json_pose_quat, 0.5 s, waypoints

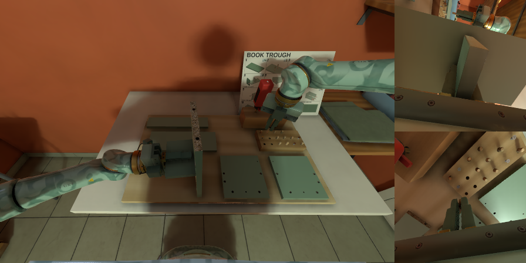R 523 -272 137, 1 1 -100, -50 -86 -1, 6. L 373 29 165, 10 -100 2, 0 2 100, 15. Base. Head 0 50. Camera 148 1 554, 64 0 -77, 0 -100 0
{"right": {"position": [0.523, -0.272, 0.137], "rotation": [0.004, -0.965, 0.260, -0.004], "gripper": 0.006}, "left": {"position": [0.373, 0.029, 0.165], "rotation": [0.712, 0.700, 0.033, 0.035], "gripper": 0.015}, "base": [0.000, 0.000, 0.000], "head": [0.003, 0.872]}

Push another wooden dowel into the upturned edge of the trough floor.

{"right": {"position": [0.492, -0.184, 0.223], "rotation": [0.003, -0.966, 0.260, -0.003], "gripper": 0.000}, "left": {"position": [0.373, 0.029, 0.160], "rotation": [0.708, 0.704, 0.033, 0.035], "gripper": 0.000}}
